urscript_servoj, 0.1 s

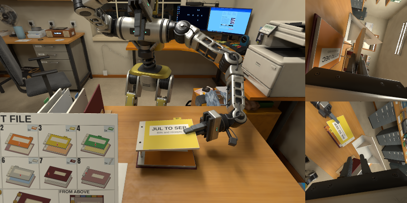R joints 116 -6 -75 79 -102 96 -5, 440 133 1209, 58 13 -80, 81 -5 58, 24. L joints 47 63 -72 60 5 60 -31, 538 348 904, 58 -81 -8, 3 -9 100, 8. Torso joints 403. Base. Camera 995 362 1327, -80 -26 -55, -31 95 1
servoj([2.0331, -0.1093, -1.3109, 1.3781, -1.7758, 1.6749, -0.0817]) # right
rq_move(200) # right
servoj([0.8148, 1.0992, -1.2548, 1.0555, 0.0827, 1.0480, -0.5364]) # left
rq_move(237) # left
set_torso([0.403])
set_base([0.000, 0.000, 0.0000])

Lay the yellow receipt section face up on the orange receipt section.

servoj([2.0329, -0.1086, -1.3111, 1.3810, -1.7761, 1.6752, -0.0796]) # right
servoj([0.8046, 1.0704, -1.2684, 1.0101, 0.1032, 1.0717, -0.5699]) # left
rq_move(254) # left
